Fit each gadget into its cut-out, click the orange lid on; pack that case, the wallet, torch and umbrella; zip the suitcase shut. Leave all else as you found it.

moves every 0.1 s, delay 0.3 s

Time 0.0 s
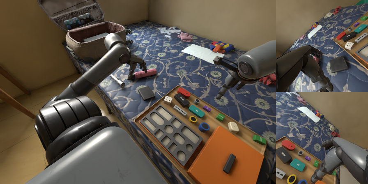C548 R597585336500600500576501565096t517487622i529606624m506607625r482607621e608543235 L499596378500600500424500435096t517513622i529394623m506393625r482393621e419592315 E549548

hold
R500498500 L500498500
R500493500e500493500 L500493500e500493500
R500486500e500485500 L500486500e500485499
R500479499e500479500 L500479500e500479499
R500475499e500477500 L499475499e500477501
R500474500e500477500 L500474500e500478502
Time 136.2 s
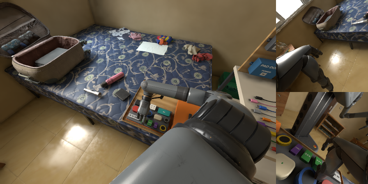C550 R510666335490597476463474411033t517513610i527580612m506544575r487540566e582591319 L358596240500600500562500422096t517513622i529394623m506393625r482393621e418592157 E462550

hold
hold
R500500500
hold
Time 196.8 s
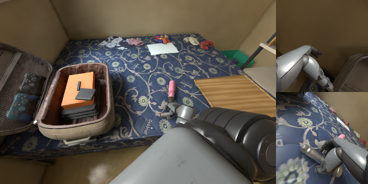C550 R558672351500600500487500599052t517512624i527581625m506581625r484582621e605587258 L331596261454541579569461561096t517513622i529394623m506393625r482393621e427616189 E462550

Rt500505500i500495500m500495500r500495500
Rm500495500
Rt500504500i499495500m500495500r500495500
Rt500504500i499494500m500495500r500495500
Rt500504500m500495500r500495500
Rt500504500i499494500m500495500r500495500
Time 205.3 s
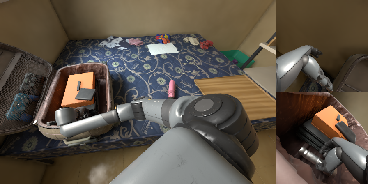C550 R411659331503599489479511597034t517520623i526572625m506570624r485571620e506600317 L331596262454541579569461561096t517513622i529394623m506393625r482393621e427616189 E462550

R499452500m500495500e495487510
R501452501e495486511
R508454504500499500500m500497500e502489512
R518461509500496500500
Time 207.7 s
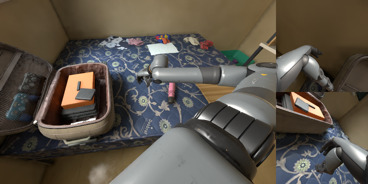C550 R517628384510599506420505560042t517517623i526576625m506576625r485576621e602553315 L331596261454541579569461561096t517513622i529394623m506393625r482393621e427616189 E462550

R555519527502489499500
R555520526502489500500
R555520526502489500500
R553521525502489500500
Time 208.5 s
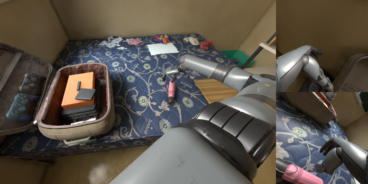C550 R562643406506599514406501533042t517517623i526576625m506576625r485576621e601567313 L331596261454541579569461561096t517513622i529394623m506393625r482393621e427616189 E462550

R504512501
R502503500
R501500500
hold
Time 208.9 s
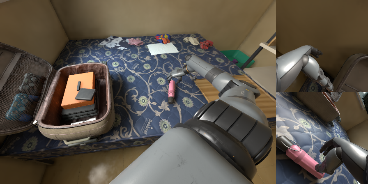C550 R573653412504599516403500524042t517517623i526576625m506576625r485576621e593577318 L331596261454541579569461561096t517513622i529394623m506393625r482393621e427616189 E462550

hold
R500500500
hold
R499500500
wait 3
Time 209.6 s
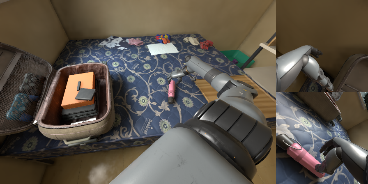C550 R574654412505599516403501524042t517517623i526576625m506576625r485576621e593577318 L331596261454541579569461561096t517513622i529394623m506393625r482393621e427616189 E462550

R500504498t500494500i501506500m500506500r499506500
R500509496t500489500i501511500m500512500r499512500
R500511494500499500500t500486500i501514500m500515500r499515500
R501511495
R501512496500499500500t500494500
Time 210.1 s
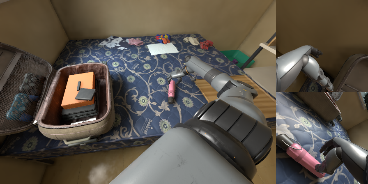C550 R573655412505599516403501524044t517516623i526577625m506577625r485577621e593578318 L331596261454541579569461561096t517513622i529394623m506393625r482393621e427616189 E462550

R500515497
R500519498
R500522499
R500522499
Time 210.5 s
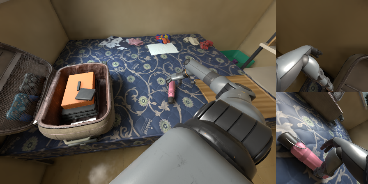C550 R574661409505599516403501523072t517502623i528591625m506591625r483592621e592581318 L331596261454541579569461561096t517513622i529394623m506393625r482393621e427616189 E462550

R499518500
R500510500
hold
hold
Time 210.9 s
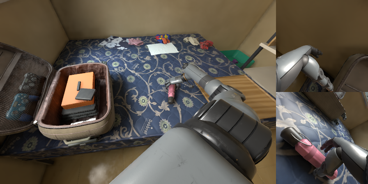C550 R574669409504599516403501523073t517502623i528591625m506592625r483592621e588585319 L331596261454541579569461561096t517513622i529394623m506393625r482393621e427616189 E462550

hold
hold
hold
Rt500506500i500496500m500495500r501494500
hold
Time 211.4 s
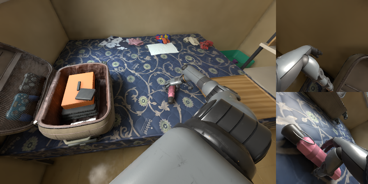C550 R574672409505599516403501523073t517502623i528591625m506592625r483592621e586586320 L331596261454541579569461561096t517513622i529394623m506393625r482393621e427616189 E462550

Rt500506500i500496500m500495500r501494500
Rt500505500i500495500m500495500r500495500
Rt500505500m500495500r501495500
Rt500505500i500495500m500495500r500495500
Rt500504500i500495500m500495500r500495500
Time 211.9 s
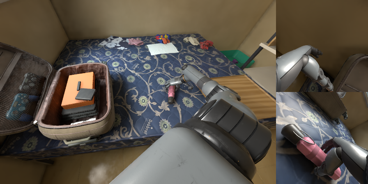C550 R574672409505599516403501523061t517508623i527586625m506586625r484585621e586586320 L331596261454541579569461561096t517513622i529394623m506393625r482393621e427616189 E462550

Rt500504500i500495500m500495500r500495500
Rt500499500i500495500m500495500r500495500
Ri500495500m500495500r500496500
Ri500495500m500498500r500495500
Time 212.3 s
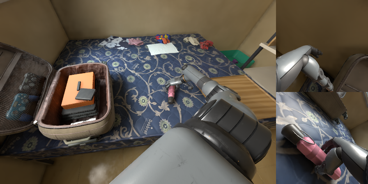C550 R574672409505599516403501523051t517513624i527580625m506579625r485579621e586586320 L331596261454541579569461561096t517513622i529394623m506393625r482393621e427616189 E462550

Rt500506500i500497500
Rt501518498i499493499m500497499
Rt502529495i499488498m500493498r500497500
R500494500t502530494i499485497m500492498r500496499
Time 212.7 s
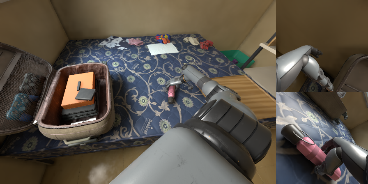C550 R574672409505599516403501523049t517511624i526576625m506576625r485574621e586586320 L331596261454541579569461561096t517513622i529394623m506393625r482393621e427616189 E462550

R500484500t502531493i499483496m500490497e512489497
R497472500m500489497
R492461498500501500500
R482457496500503500500m500490498
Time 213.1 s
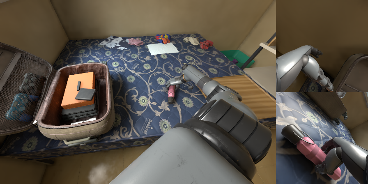C550 R574670409505599516403501523045t517514624i526576625m506576625r485574621e587586319 L331596261454541579569461561096t517513622i529394623m506393625r482393621e427616188 E462550

R470458493500506500500
R460460490499508500500
R455461488499508500500e514460497
R454463487500508500500
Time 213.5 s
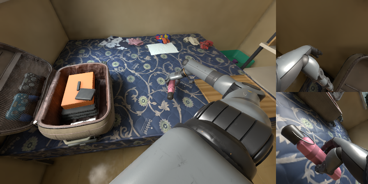C550 R568654408506598516404501526045t517514624i526576625m506575625r485574621e596576315 L331596261454541579569461561096t517513622i529394623m506393625r482393621e427616189 E462550

R453464487500509500500
R451465486500510500500
R451467484499510500500
R450469483499509501500
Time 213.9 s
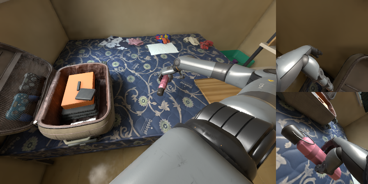C550 R549638402509598515408502538045t517514624i526576625m506575625r485574621e603560313 L331596261454541579569461561096t517513622i529394623m506393625r482393621e427616189 E462550

R450471483500510501500
R449473482500510500500
R449478481499511500500e489506515
R447482480499511501500e489527517
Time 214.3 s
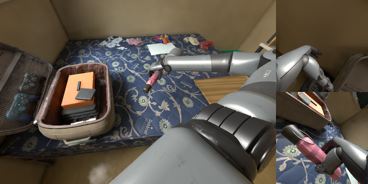C550 R525622394512598513415503553045t517514624i526576625m506575625r485574621e600543317 L331596261454541579569461561096t517513622i529394623m506393625r482393621e427616189 E462550

R446487478500511501500
R445490477500511500500
R444492475500511500500
R444493474500511500500
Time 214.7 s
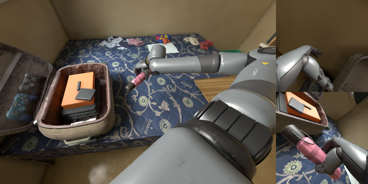C550 R505616387514598510423504564045t517514624i526576625m506575625r485574621e596548322 L331596261454541579569461561096t517513622i529394623m506393625r482393621e427616189 E462550

R446496473499511500500
R447497472499510500500
R448498472500510500500
R448499471500511500500
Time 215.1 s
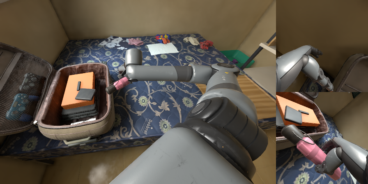C550 R481613375516598508436505577045t517514624i526576625m506575625r485574621e581569333 L331596261454541579569461561096t517513622i529394623m506393625r482393621e427616189 E462550

R448499469499511500500
R449499468499511500500e437511503
R450499468500511500500e437506499
R451498467500510500500e438504493
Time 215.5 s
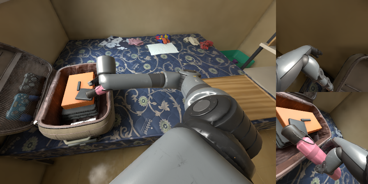C550 R456613361518598503451506587045t517514624i526576625m506575625r485574621e548583340 L331596261454541579569461561096t517513622i529394623m506393625r482393621e427616189 E462550

R451498466499510501500e439502487
R453500466499511501500e442499482
R455501467500511500500
R464508473500508500500
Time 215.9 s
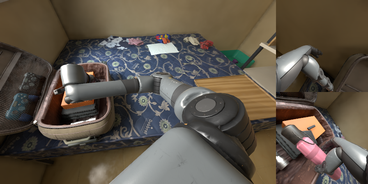C550 R434612346519598499467507594045t517514624i526576625m506575625r485574621e521584337 L331596261454541579569461561096t517513622i529394623m506393625r482393621e427616189 E462550

R478521483500504501500
R490531493500502501500
R498535498
R501536499
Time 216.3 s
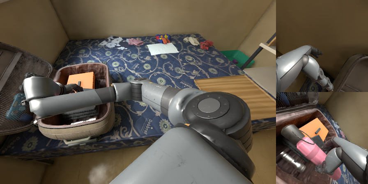C550 R418618335519598497479508597045t517514624i526576625m506575625r485574621e503585329 L331596262454541579569461561096t517513622i529394623m506393625r482393621e427616189 E462550

R501537500e506510497
R501537500e504508496
R501536501e503509494
R500531500e502508494
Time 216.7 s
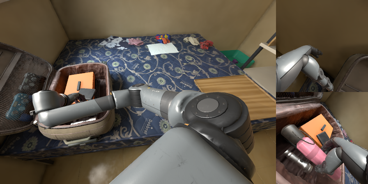C550 R417634334519598496479508598045t517514624i526576625m506575625r485574621e504589326 L331596261454541579569461561096t517513622i529394623m506393625r482393621e427616189 E462550

R500524499
R501515499
R501505500
hold
